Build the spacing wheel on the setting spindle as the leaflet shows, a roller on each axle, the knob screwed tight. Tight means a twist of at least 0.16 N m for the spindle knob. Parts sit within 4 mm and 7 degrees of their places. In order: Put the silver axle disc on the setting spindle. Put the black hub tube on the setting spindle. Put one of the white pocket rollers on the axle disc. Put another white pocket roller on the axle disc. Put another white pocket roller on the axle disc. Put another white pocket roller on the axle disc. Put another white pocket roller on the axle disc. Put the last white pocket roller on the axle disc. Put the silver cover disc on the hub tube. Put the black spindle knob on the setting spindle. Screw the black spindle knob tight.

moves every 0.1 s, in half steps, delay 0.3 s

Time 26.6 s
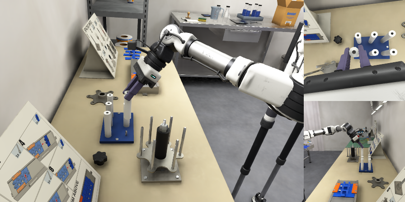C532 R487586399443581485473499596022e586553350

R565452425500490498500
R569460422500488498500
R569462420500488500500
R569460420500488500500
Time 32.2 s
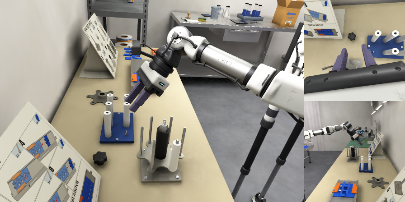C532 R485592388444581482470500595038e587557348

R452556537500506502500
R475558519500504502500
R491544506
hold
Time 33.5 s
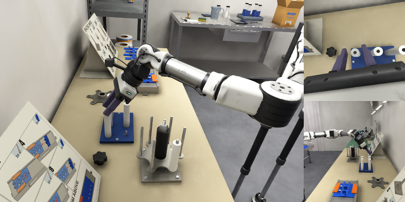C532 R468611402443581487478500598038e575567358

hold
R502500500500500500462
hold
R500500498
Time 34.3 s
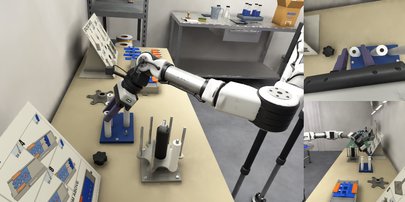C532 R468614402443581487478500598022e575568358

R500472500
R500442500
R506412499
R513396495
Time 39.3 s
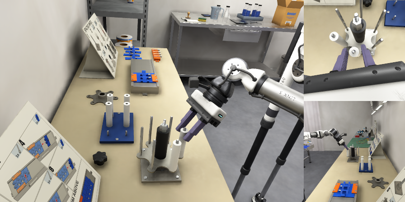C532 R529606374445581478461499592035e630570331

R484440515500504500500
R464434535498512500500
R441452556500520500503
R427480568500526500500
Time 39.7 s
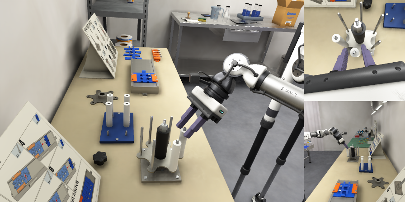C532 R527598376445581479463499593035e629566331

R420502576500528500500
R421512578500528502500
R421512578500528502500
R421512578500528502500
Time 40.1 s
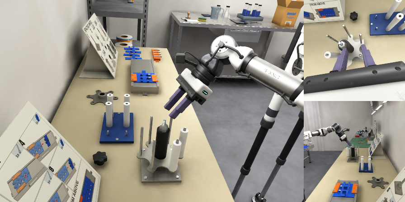C532 R513594389443581488480500598038e613562335

R421512578500528502500
R421514578500528502500
R422516575500528500500
R428522572500526500500
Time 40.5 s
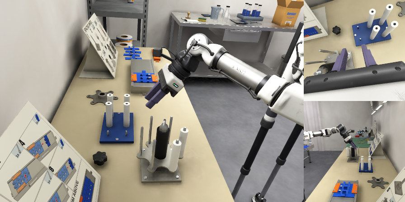C532 R499596403441581499497499600038e596563342

R443532557500520502500
R467542532500512502500
R486536511500506502500
R496520503
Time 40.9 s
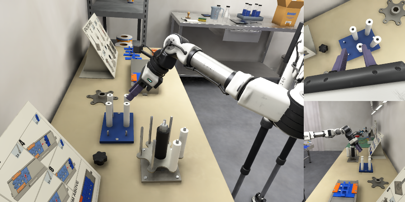C532 R484602418442581509515499599038e583566351

hold
hold
hold
R500518500
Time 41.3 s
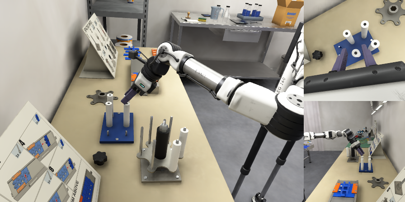C532 R483606419441580511517499599038e582568352

R500536500
R500544500
R500538498
R502524500
hold
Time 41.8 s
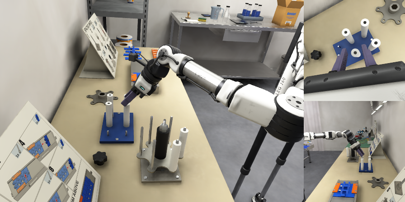C532 R483610419441580511517499599038e582571352

hold
R500500500500500500462
hold
hold
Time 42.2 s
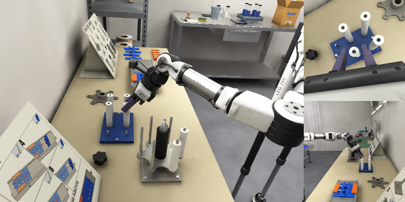C532 R483614419441580511517499599038e583573351

hold
hold
hold
R500494500
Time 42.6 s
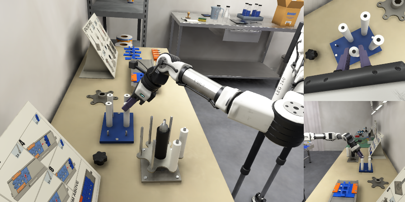C532 R483614419441580511517499599022e583573351

R500470500
R500440498
R502412491
R507398482500502500500
R517400460500506500500
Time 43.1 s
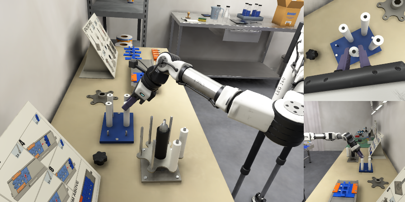C532 R483611419441580511517499599022e583570351

R525414438500508500500
R533434417500510500500
R538450408500512500500
R539460401500514500500
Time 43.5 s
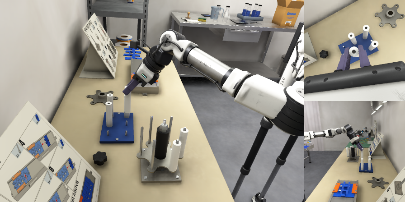C532 R485592413441580512519499598022e587561348

R541464401500514500500
R541464401500514498500
R541464403500514498500e558512475
R539464403500512500500
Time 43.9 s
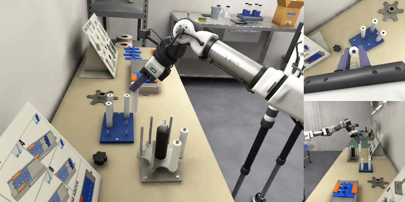C532 R494580392443580518529499596022e601561339

R539466401500512500500
R537476406500512500500
R535490416500512500500
R522518445
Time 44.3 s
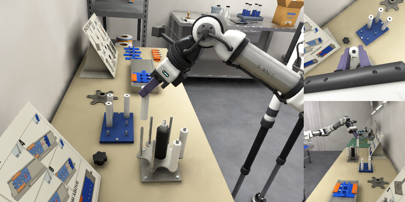C532 R502573372445580523538499593022e612562335

R509534474
R501530496
hold
R502502500
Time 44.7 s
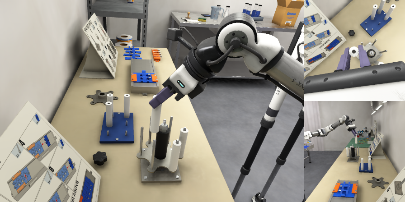C532 R507575360446580526543499590022e619566333

hold
hold
R500506500
R500514498
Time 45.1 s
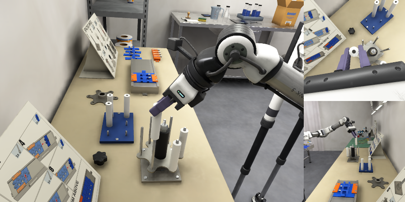C532 R507577360446580526542499591022e619567333

R500520498
R500524498
R500538500
R500554500
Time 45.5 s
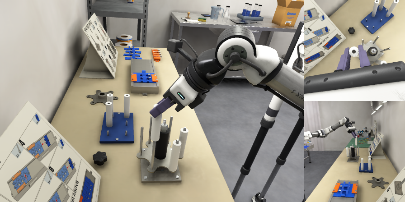C532 R507578360446580526542499591022e620568333

R500570500
R500574500
R502576500
R500572500
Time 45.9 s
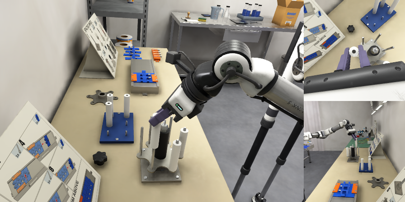C532 R507589360446580526542499591022e621574333

R500560500
R500546500
R502524500
hold
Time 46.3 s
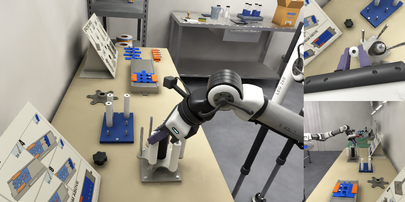C532 R507603360446580526542499591022e624582333

R500502500
hold
hold
R500502500500502500514
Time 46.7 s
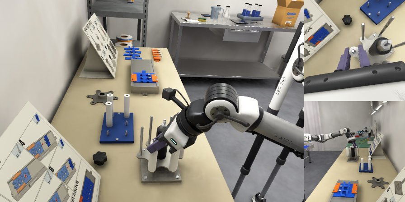C532 R507606360446580526542499591021e624583334

hold
hold
hold
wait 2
R498484500
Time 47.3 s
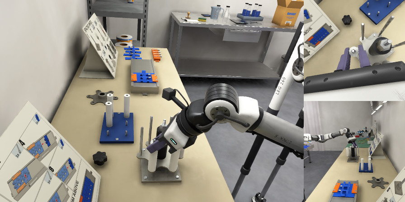C532 R507606360446580527543499590028e624584334

R498460500500498500500e489484498
R488440514500496500500
R474436537500490500500
R458450561500484500500
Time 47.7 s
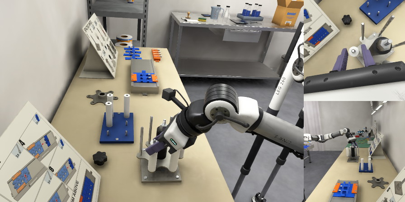C532 R507605360446580527543499590035e624582333

R447478575500478500500
R440500582500476500500
R438510585500476500500
R440510584500476500500
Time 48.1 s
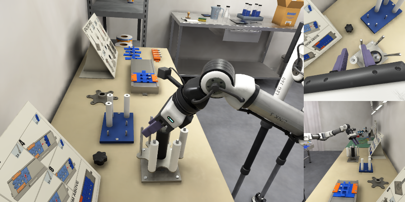C532 R499594370444580521533499594035e614574335

R440508584500476500500
R440508584500476500500
R440510584500476500500
R442510582500476500500
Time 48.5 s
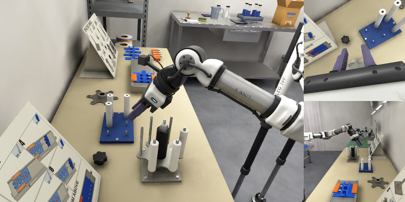C532 R487596387442580511517499599035e599570341

R442510584500476500500
R444512582498478500500
R445520577498480502500
R458532561500484502500
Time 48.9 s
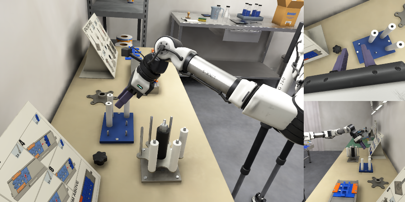C532 R477598402441581502502499600035e581566352

R476540535500490500500
R492536512
R498518502
hold
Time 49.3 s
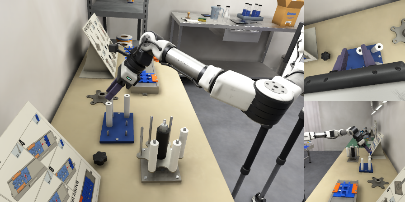C532 R467602416441581494489499599035e570567364

R500500500
hold
R500504500
R500518500
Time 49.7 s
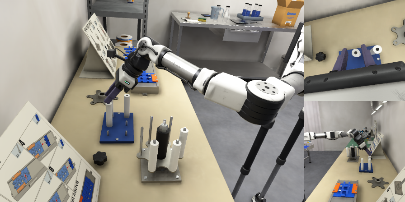C532 R467606417441581493488500599035e570568364

R500534500
R500542500
R500538500
R500524500
hold
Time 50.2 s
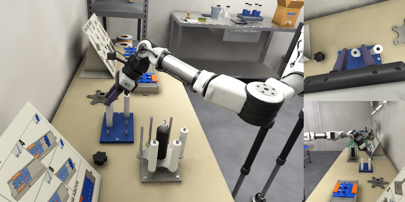C532 R467611417441581493488500599035e570571364

hold
R500500500500498500465
hold
hold
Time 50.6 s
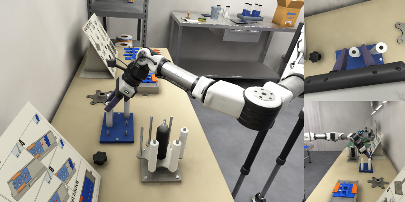C532 R467615417441581493488500599035e570572364

hold
hold
hold
R500494500
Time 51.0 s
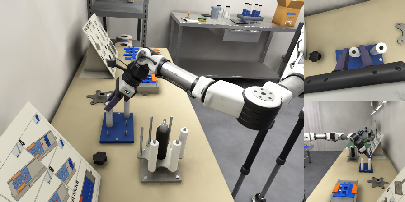C532 R466615417441581493487500599022e570572364

R500472500
R500446500
R506418497
R515404493
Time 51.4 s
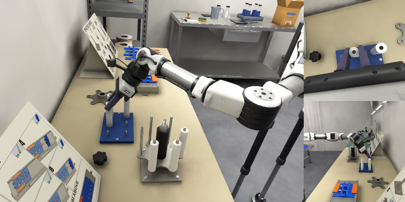C532 R466613417442581493487500599022e570571364

R531404482500498500500
R550416472500496500500
R570436461500494500500e543480455
R581454454500494500500e557488445
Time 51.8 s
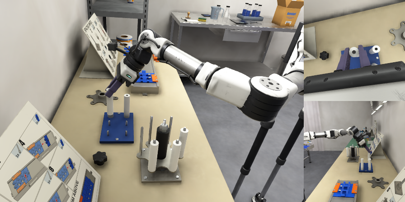C532 R471593415441581492487500599022e571562362

R588466449500492500500e563492444
R590468449500492498500
R590470449502492498500
R590472449500492498500
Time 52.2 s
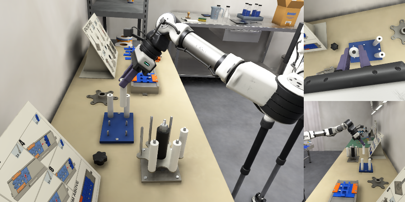C532 R487583405441580490482500598022e582559352

R590472449500492500500
R591470451500492500500
R588470449500492498500
R583476452500494498500
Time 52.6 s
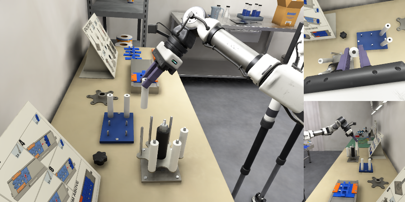C532 R503578397442580487478500598022e596557342

R559500467500496498500
R533522482
R511524494
R502510498502498500500
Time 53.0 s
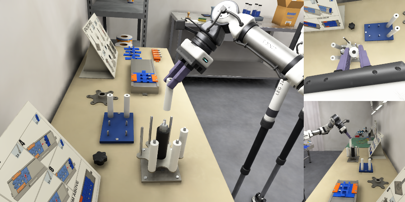C532 R519574387443580484474500596022e610557336

hold
hold
R500500500
R500504500
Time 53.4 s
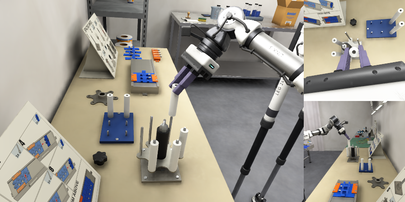C532 R520576387443581484473499596022e612559335

R500510498
R500518498498500500500
R500522498
R500532500
R500546500
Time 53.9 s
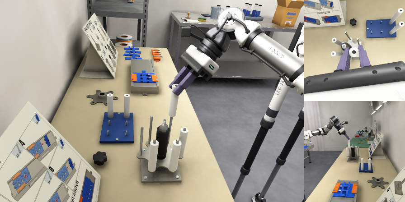C532 R520578387443581484473500596022e612560335

R500562500
R500572500
R502574500
R500574500
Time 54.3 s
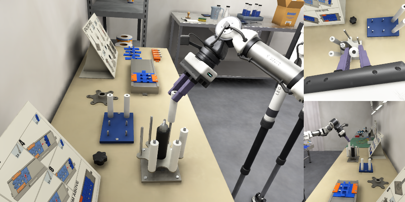C532 R520587387443581484473500596022e613564334

R500568500
R500554500
R502534500
R500514500
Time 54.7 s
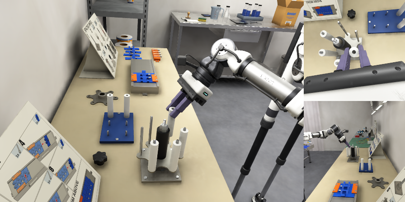C532 R520600387443581484473500596022e616572334

R500504500
hold
hold
R500502500500500500513
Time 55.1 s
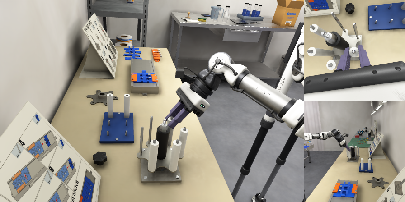C532 R520606387443580484473500596022e616575334

hold
hold
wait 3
R500486500
R498460500
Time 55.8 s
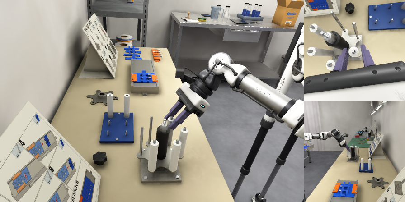C532 R520607387443580484473500596035e616575334

R488440514
R472434534500498500500
R454452557500498500503
R440480572500496500500
